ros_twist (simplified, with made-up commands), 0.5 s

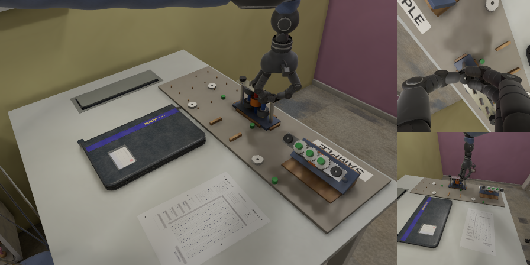R 627 -812 127, -1 2 -100, -26 97 2, 10, tips 0 -18 157, 15 11 158, -15 19 161. Base. Camera -230 -836 705, 72 25 -65, 27 -96 -7

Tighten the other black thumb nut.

twist: {linear: {x: 0.000, y: 0.000, z: 0.000}, angular: {x: 0.00, y: 0.00, z: 0.00}}
gripper: {position: 0.021}
thumb: {thumb_x: 0.000, thumb_y: -0.042, thumb_z: 0.017}
index: {index_x: 0.000, index_y: 0.027, index_z: 0.007}
middle: {middle_x: 0.000, middle_y: 0.047, middle_z: 0.018}
cmd_vel: {linear: {x: 0.000, y: 0.000}, angular: {z: 0.000}}
